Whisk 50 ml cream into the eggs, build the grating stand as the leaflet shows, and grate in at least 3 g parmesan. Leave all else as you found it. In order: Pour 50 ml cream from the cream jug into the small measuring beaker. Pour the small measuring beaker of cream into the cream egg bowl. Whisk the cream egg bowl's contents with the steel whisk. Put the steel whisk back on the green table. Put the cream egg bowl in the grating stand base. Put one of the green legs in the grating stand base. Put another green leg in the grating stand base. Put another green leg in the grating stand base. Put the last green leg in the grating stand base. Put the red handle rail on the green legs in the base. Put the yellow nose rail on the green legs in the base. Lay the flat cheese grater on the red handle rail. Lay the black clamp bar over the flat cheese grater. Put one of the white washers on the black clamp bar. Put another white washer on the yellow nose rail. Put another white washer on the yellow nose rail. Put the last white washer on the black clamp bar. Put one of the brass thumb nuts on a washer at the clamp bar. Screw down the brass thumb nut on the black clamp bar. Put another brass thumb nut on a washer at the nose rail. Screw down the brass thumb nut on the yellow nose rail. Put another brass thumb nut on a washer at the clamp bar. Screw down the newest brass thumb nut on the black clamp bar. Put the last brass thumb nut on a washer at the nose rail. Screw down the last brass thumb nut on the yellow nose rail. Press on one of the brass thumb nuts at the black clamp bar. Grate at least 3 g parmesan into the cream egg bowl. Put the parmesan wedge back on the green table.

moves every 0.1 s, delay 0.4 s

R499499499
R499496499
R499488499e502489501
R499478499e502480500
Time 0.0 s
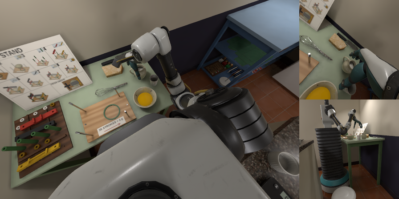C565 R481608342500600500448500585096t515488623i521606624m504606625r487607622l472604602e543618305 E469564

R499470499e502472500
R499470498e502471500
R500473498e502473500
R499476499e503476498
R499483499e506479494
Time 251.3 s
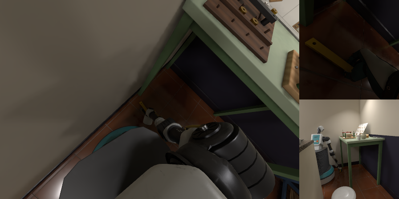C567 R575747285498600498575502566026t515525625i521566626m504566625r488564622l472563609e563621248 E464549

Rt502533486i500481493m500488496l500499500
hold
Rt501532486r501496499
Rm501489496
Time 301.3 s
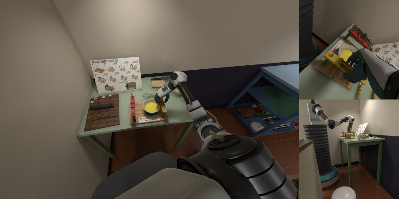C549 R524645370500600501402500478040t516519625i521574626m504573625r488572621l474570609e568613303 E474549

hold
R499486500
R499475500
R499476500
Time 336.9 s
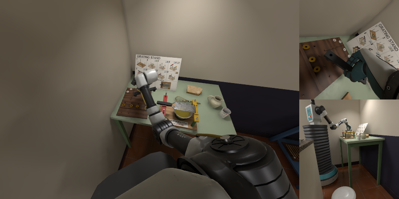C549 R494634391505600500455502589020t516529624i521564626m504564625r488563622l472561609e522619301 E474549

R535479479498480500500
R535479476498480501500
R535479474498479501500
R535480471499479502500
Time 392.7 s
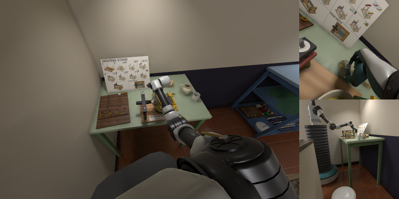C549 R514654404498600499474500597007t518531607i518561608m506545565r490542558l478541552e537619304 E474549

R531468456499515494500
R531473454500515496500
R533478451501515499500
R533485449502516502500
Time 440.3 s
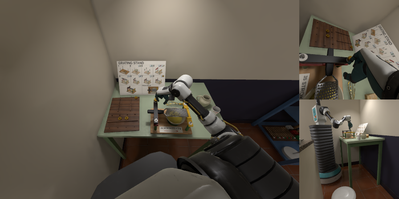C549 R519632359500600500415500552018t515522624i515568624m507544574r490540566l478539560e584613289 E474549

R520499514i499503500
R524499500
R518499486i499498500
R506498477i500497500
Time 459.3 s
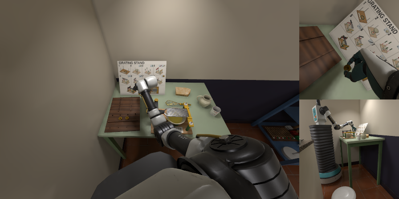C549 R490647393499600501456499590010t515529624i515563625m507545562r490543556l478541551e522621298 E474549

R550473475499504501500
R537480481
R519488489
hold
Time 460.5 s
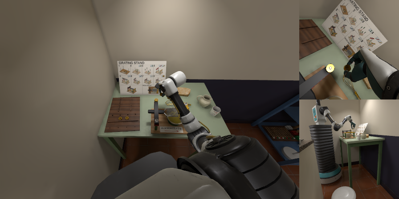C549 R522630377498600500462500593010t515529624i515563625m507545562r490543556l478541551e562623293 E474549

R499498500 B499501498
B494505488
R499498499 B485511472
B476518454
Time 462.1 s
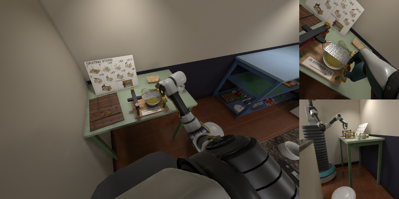C548 R523630379498600500462499593011t516528624i515563625m507545562r490543556l478541551e562623296 E474549

hold
hold
hold
hold
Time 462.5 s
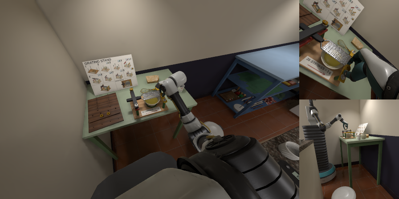C549 R523631377498600499462500593011t516528624i515563625m507545562r490543556l478541551e562623292 E474549

hold
hold
R507502496500502499500
R514506493501504499500
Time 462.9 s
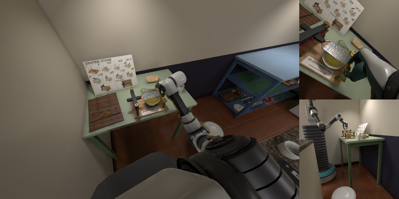C549 R523630377498600500462499593011t516528624i515563625m507545562r490543556l478541551e562623293 E474549

R519510492501505499500
R516509493500504499500
R510506496
hold
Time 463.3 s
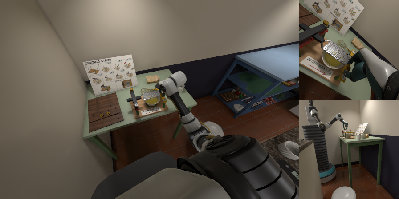C549 R524631377499600500464500593011t516528624i515563625m507545562r490543556l478541551e565622291 E474549

hold
hold
hold
Rt500511497
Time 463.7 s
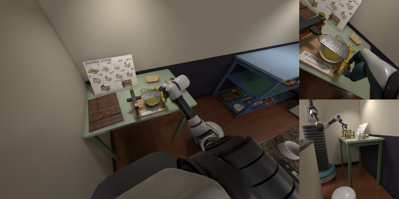C549 R529634375500600500468500595011t516528624i515563625m507545562r490543556l478541551e571621289 E474549

R499498499
R498498499
hold
hold
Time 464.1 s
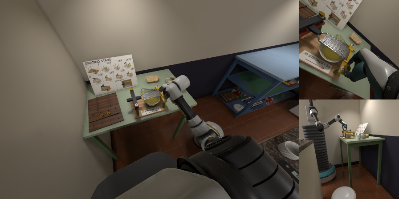C549 R530634375500600500468500595011t516528624i515563625m507545562r490543556l478541551e571621289 E474549

hold
R499502500
R499504500
R499504500
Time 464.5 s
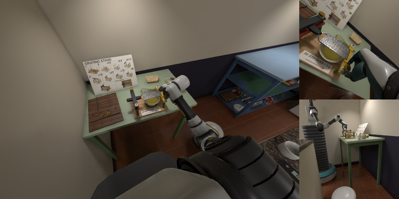C549 R529634375500600500468500595010t515529624i515563625m507545562r490543556l478541551e570622289 E474549

hold
hold
hold
R499499499
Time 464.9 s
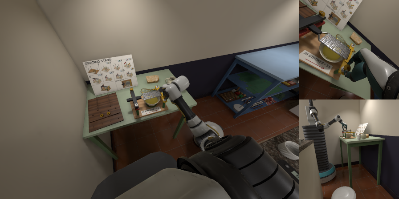C549 R529636375500600500468500595010t515529624i515563625m507545562r490543556l478541551e570622288 E474549

R499501499
R499503499
R499505499
R499505499
R499504499
R499502499
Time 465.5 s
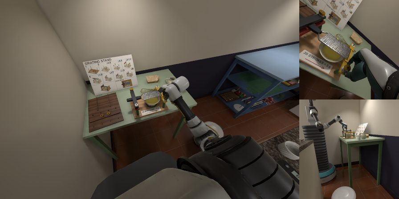C549 R529637375500600500468500595010t515529624i515563625m507545562r490543556l478541551e570622288 E474549

hold
hold
hold
Rt501507498i501493498
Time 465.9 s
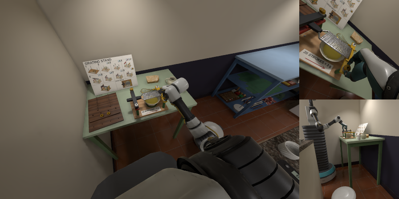C549 R529639375500600500468500595010t515529624i515563625m507545562r490543556l478541551e569623287 E474549

Rt500502500i500498500
Rt500498500i500501500
Rt500496500i500503500
Rt500494500i500507500m500500501r500500501l500500501
Ri500507500m500499505r500500503l500499503
Ri500505500m500498507r500499504l501497504
Rt501499500m500498507r500498507l501498505
Rm499500506r500499504l500499503
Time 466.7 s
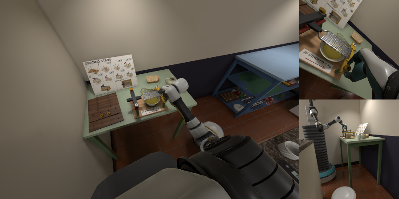C549 R529639375500600500468500595014t514527624i515565625m507545562r490543556l478541551e569623287 E474549

Rm499500505r500501503l500500502
Rm500500502r500500502l500500502
Ri500499500m500500502
Rl501500502
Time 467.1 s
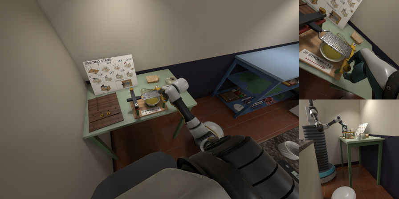C549 R529639375500600500468500595020t515522624i515572625m507543570r490541562l479539556e569623287 E474549

Rr500500502l501500502
R500499497r500500502
R501498493r500499501l500500501
R508498491
R516498491501500500500
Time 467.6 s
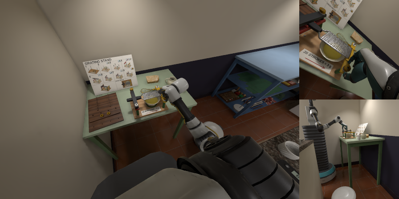C549 R529639375500600500468500595020t515522624i515572626m506543574r490541565l479539559e569623287 E474549

R518499487
R513499480
R500499476i500494499
R487498478
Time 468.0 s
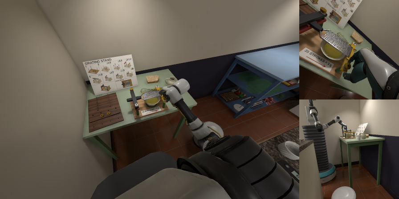C549 R531639373500600500468500595021t515522624i515573626m506543574r490540566l479539560e572622285 E474549

R477498488i502492499
R472499500
R479500514
R490500522i500502500
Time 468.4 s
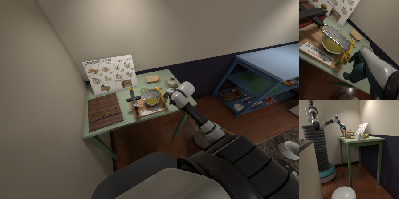C549 R534639366500600501468499595021t515522624i514572625m506543574r490540566l479539560e583618280 E474549

R506499522i499503501
R517499516i499505501
R524499503
R522499490i499500500
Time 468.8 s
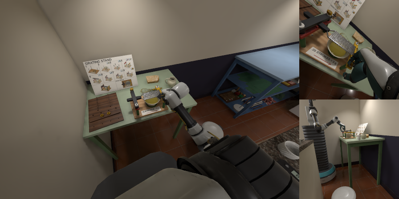C549 R528639368500600501468499595019t515522624i516568625m506543574r490540566l479539560e572625281 E474549

R512498479i499498500
R499498475
R486498480i500496499
R476498489i501495499
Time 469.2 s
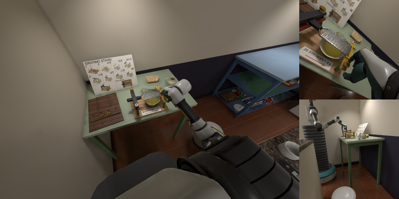C549 R534639373500600500468500595022t515522624i515574626m506543574r490540566l479539560e576621284 E474549

R473499502i501497499
R478500515
R491500522i500501500
R505499523i500504501
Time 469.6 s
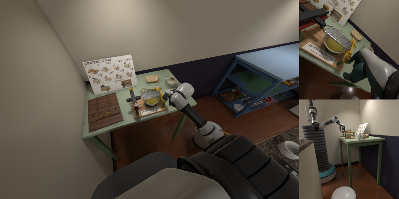C549 R533639366500600501468499595020t515522624i514570625m506543574r490540566l479539560e583618280 E474549

R517499514i500504501
R525499504i499505501
R522499490i498501500
R513498479
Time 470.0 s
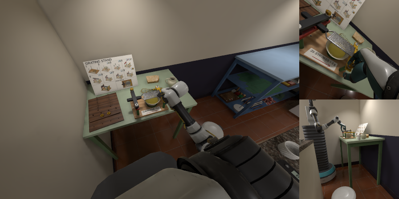C549 R528639370500600500468500595018t515522624i516567624m506543574r490540566l479539560e570625282 E474549

R498498476i499497500
R485498479i500496500
R477499490i501495500
R472499502
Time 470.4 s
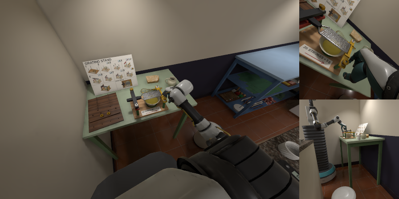C549 R535639371500600500468500595022t515522624i514575626m506543574r490540566l479539560e580618283 E474549

R480500515
R490500523
R506499522i500503500
R517499515
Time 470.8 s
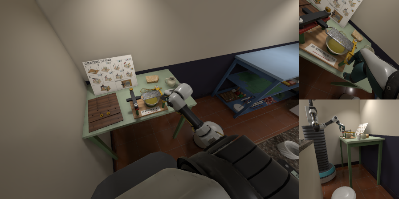C549 R530639365500600501468499595019t515522624i515569625m506543574r490540566l479539560e579621279 E474549

R524499503i499505500
R523499490i499500500
R512498480
R499498475i500496500
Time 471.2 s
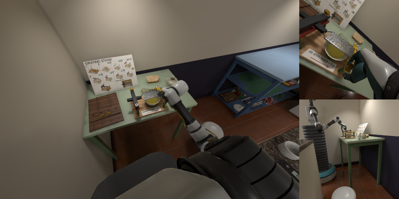C549 R529639372499600500467500595020t515522624i516570625m506543574r490540566l479539560e570624284 E474549

R485498480
R476499488i501495500
R474499502i501497500
R479500515
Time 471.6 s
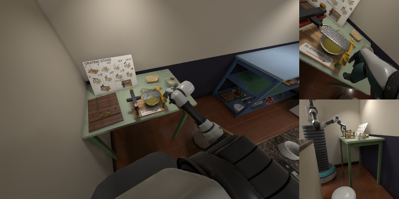C549 R535639369500600501468499595022t515522624i514575626m506543574r490540566l479539560e583617282 E474549

R492500522i500501500
R505499523
R517499515i500505500
R525499504i499505500
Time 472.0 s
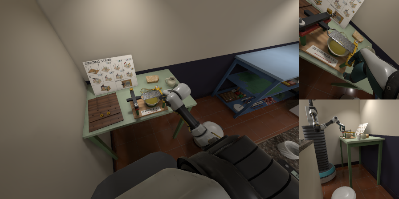C549 R528639367500600501468499595018t515522624i515567625m506543574r490540566l479539560e572625281 E474549

R522499490
R513498479i499498500
R498498476i499497500
R485498479i500496500
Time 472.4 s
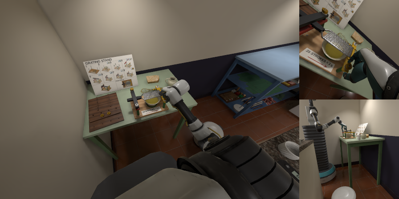C549 R533639373500600500467500595022t515522624i516575626m506543574r490540566l479539560e577621284 E474549

R476498490i501494499
R472499502
R480500515
R491500522
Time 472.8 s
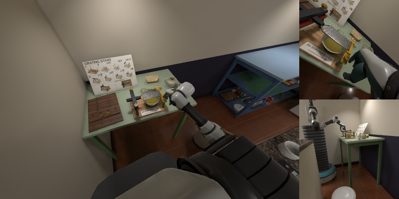C549 R534640366500600501468499595021t515522624i514573625m506543574r490540566l479539560e583618280 E474549

R506499522i500502501
R517499515i500504501
R524499503i499505501
R523499490
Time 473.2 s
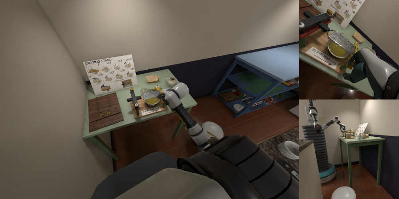C549 R528639369500600500468500595018t515522624i515567624m506543574r490540566l479539560e570625282 E474549

R512499480
R499498475i500496500
R485498480i500495500
R476498489i501495499
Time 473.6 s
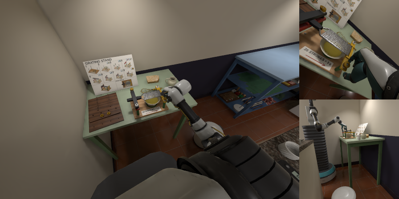C549 R534640372500600500468500595022t515522624i515575626m506543574r490540566l479539560e580619283 E474549

R473498502i501497499
R479499515
R493500522i500501500
R506500522i500503501
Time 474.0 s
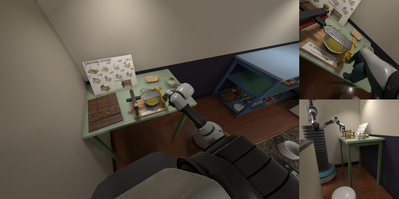C549 R531639365500600501468499595019t515522624i515569625m506543574r490540566l479539560e579621279 E474549

R518499514
R524499504i499504501
R521499490i499500500
R513499479
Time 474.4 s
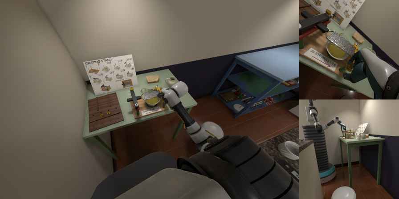C549 R528639371499600500467499595019t515522624i516568625m506543574r490540566l479539560e571624283 E474549

R498498475i499497499
R486498478i500494499
R482498485i501493499
Ri501496500
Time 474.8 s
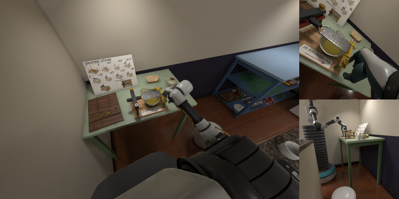C549 R535640371500600500468499595023t515522624i515576626m506543574r490540566l479539560e580619283 E474549

Ri501499500
Ri500501500
hold
hold
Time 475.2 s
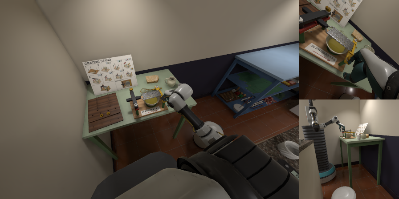C549 R531639365500600501468499595020t515522624i515570625m506543574r490540566l479539560e580620279 E474549

hold
R498498500
R497499503
R496499504
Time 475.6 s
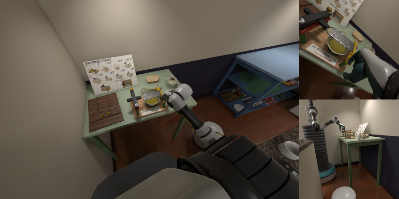C549 R532640365500600500468499595020t515522624i515570625m506543574r490540566l479539560e580621278 E474549

R495499503
R493499502i500504501
R492500503
R492500504i500506501
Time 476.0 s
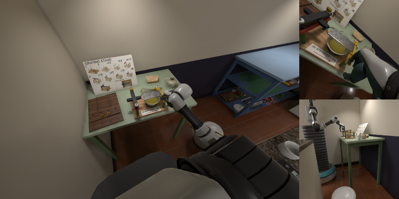C549 R531640365500600501468499595019t515522624i515569625m506543574r490540566l479539560e579621279 E474549

R493499505i499507501
R494499506
R495499508i499509502
R497499508i498509502
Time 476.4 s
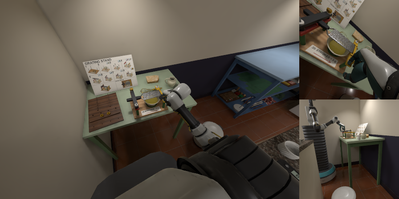C549 R529640366500600501468499595018t515522624i516567625m506543574r490540566l479539560e574624280 E474549

R499499508i498509501
R500499507
R502499507
R503499506i498502500
